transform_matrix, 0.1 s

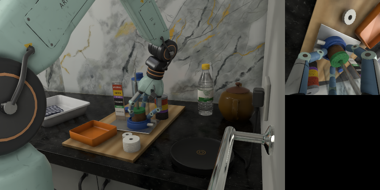R 516 -122 73, 12 34 -93, 33 87 36, 63, tips 0 -25 147, 41 23 147, -40 23 147. Base. Camera -265 -252 369, 95 16 -28, 14 -99 -7
matrix: -0.938 0.327 0.118 0.516 0.348 0.874 0.338 -0.122 0.007 0.358 -0.934 0.073; gripper: 0.063; thumb: 0.000 -0.025 0.147; index: 0.041 0.023 0.147; middle: -0.040 0.023 0.147
base: 0.000 0.000 0.000

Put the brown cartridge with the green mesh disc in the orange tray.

matrix: -0.937 0.327 0.120 0.517 0.348 0.873 0.340 -0.118 0.007 0.361 -0.933 0.071; index: 0.042 0.023 0.147; middle: -0.041 0.024 0.147
